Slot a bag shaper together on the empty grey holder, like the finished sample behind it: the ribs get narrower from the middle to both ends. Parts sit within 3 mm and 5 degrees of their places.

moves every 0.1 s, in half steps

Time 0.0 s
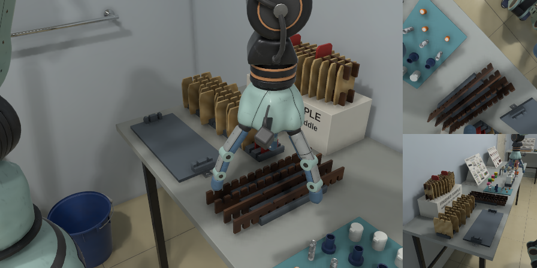C530 R522578359500600500427500569142t500418647i571541647m429541647e448469363

Rt500501500i499500500m501500500
R512504509500504500500t500512500i490494500m510494500
R528512524500510500500
R546520538500514500500t500510499i491495499m509495499
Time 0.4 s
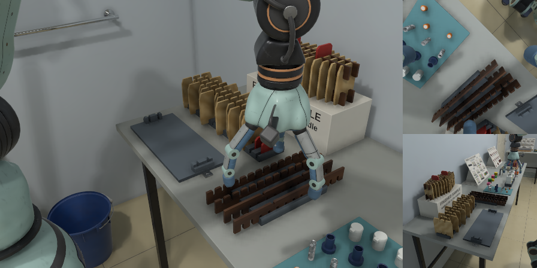C530 R526580362500600500431500572125t500429647i561535647m439535647e451471364

R559524551500520500500t500507499i491495499m509495499
R566528556500522500500t500506500i490495500m510495500
R565528554500522500500t500505500i490494500m510494500
R553524545500518500500t500506500i489494500m511494500
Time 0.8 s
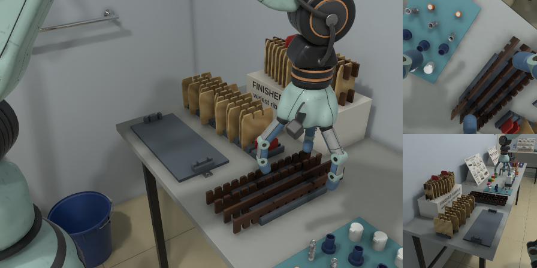C530 R540586374499600500443500582103t500437647i550529647m450529647e464478368

R540518535502514499500t500507500i490494500m510494500
R525510521t500508500i490494500m510494500
Rt500509500i490494500m510494500
R501500502t500509500i490494500m510494500
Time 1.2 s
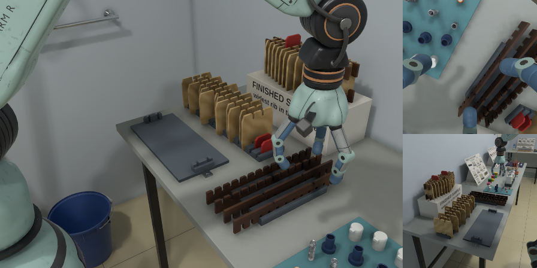C530 R544588378500600500447500585080t500446646i539523647m461523647e469482370

R500498500500502500500t500509500i490494500m510494500
Rt500511500i490494500m510494500
Rt500512500i490494500m510494500
Rt500512500i490494500m511494500
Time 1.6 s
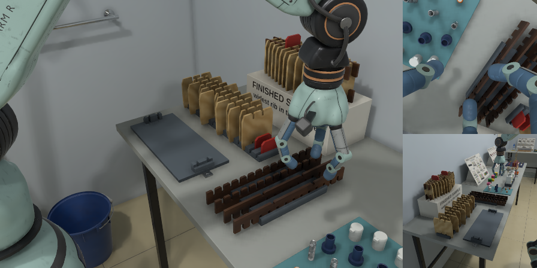C530 R544588378499600500448500585050t500461647i526515647m474515647e469482370

Rt500512500i489494500m511494500
Rt500512500i495497500m505497500
Rt500512500i495497500m504497500
Rt500505500i496498499m504498499 B502503500
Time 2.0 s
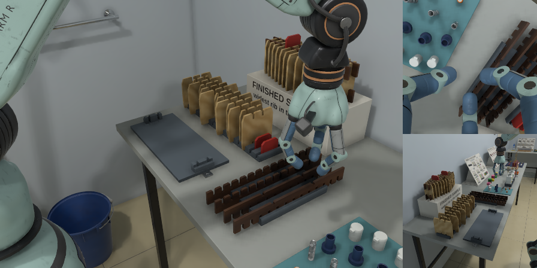C530 R544588378500600500448500585027t500476647i518510647m482510647e469482370

Rt500510496i483490492m517490492 B505508500
Rt500503499i497498498m503498498 B508514500
Rt500512495i487493493m513493493 B511520500
Rt500499502i508505504m492505504 B515524500
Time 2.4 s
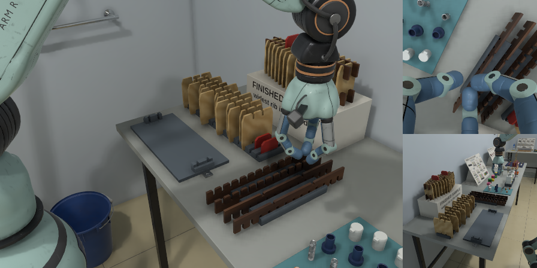C530 R542588385500600500448500585004t500485643i507504642m493504642e467482376

Rt500501500i499500500m501500500 B518529500
R501502502t500496503i509505504m491505504 B519532500
Rt500498502 B520534500
B521535500
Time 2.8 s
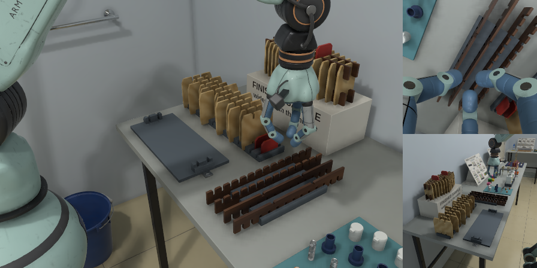C530 R538588401500600500448500585019t500481646i515509646m485509646e463482391

B521535500
B520533500
B519532500
B517529500
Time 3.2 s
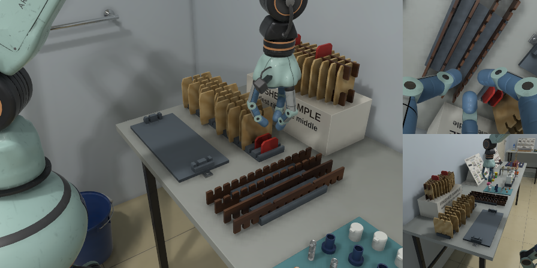C530 R533588418500600500448500585021t500481647i516509646m484509646e459482408

B515525500
B512520500
B509515500
B505509500
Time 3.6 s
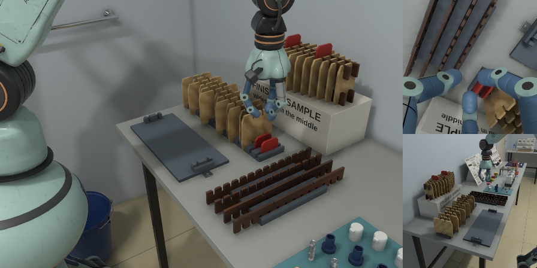C530 R531588427500600500448500585021t500481647i516509646m484509646e456482418

hold
hold
hold
hold
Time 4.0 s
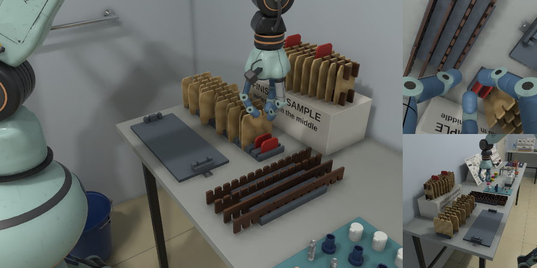C530 R531588427499600500448500585021t500481647i516509646m484509646e456483419

hold
R498528501
R498558501
R500580503500498500500
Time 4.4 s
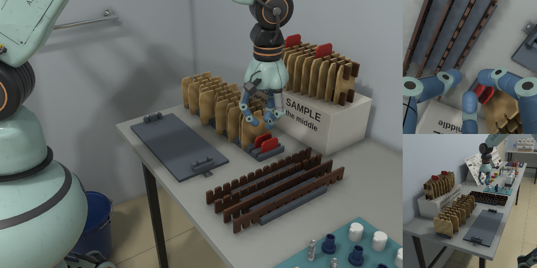C530 R531594427499600500448500585022t500481647i516509646m484509646e458485420

R500592503
R498598501
R497592502
R497576502502498499500
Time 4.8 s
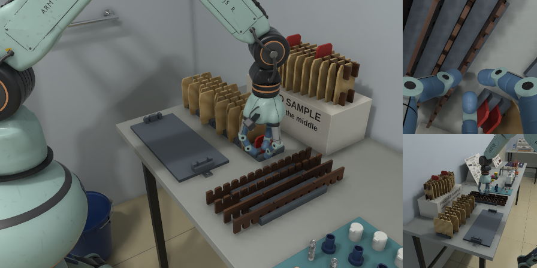C530 R530617428499600500447499585022t500481647i516509646m484509646e467493421

R500556503
R500528500
R500508500
hold
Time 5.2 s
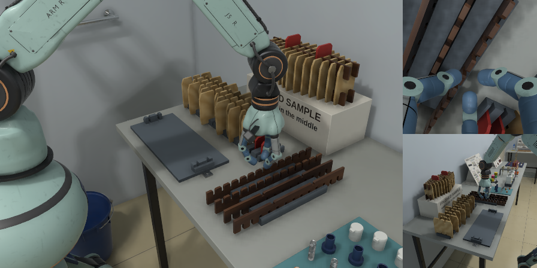C530 R530622428500600501446499584022t500481647i516509646m484509646e470497422

hold
R500514497
R500528497
R500532497
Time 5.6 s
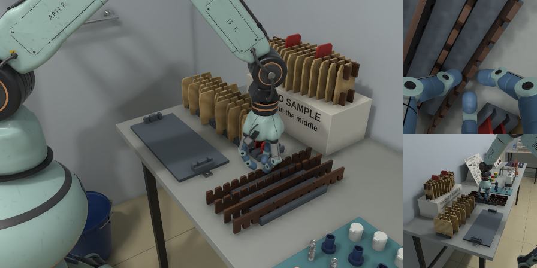C530 R530625428500600501446499584022t500481647i516509646m484509646e471499422

R500526500
R500516500
hold
hold
hold
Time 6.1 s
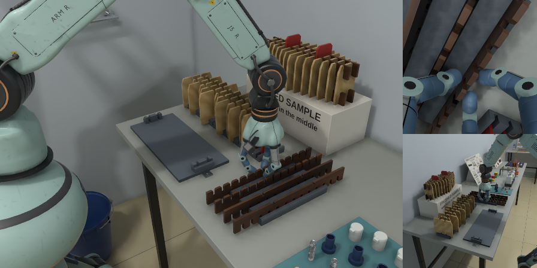C530 R531629428500600501446499584022t500481647i516509646m484509646e473501422

Rt500506499i496498500m504498500
Rt500506499
Rt500505500i496498500m504498500
Rt500504500i496498500m504498500
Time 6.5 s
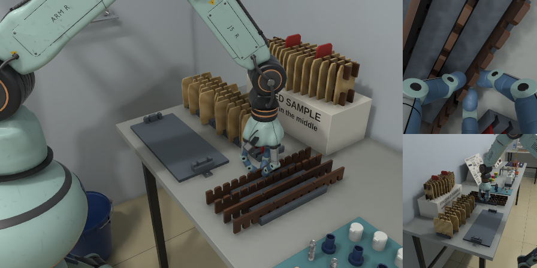C530 R530629428500600501446499584012t500487646i512507646m488507646e473501422

Rt500504500i496498500m504498500
Rt500499500i496497500m504497500
Ri496497500m499500500
Ri495496500
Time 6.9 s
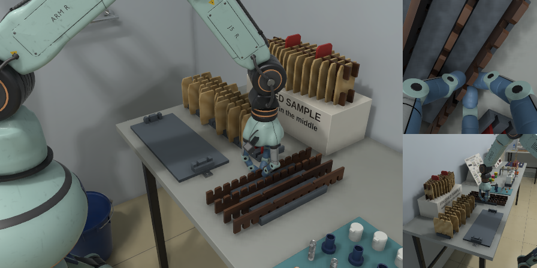C530 R531629428500600501446499584008t500486647i509506647m490506647e473501422

Ri495496500
Rt500505498i494496496m506496497
Rt500515492i483489486m519489488
Rt500524486i474484476m528484478
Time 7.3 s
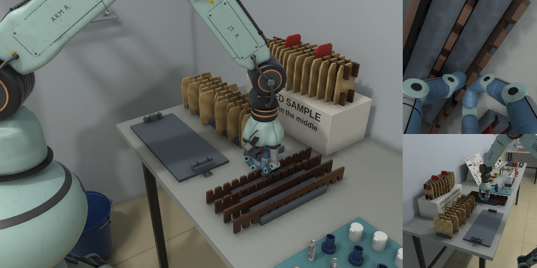C530 R530629428500600501446499584001t500487646i504504645m493504645e473501422

R500482500t500525484i473483474m528484476
R500452500
R492434503499506498500
R478438511499516498500
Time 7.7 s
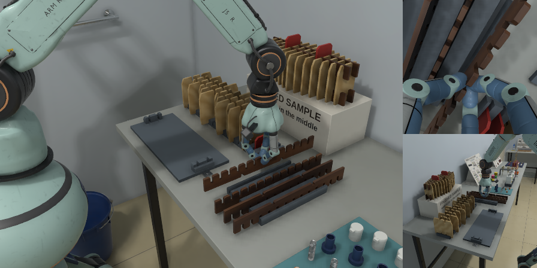C530 R529618428501600500449500586000t500489645i504504645m494504644e469495422

R464458519500524500500
R455482526500532503500
R448496531498536501500
R445500533498538501500
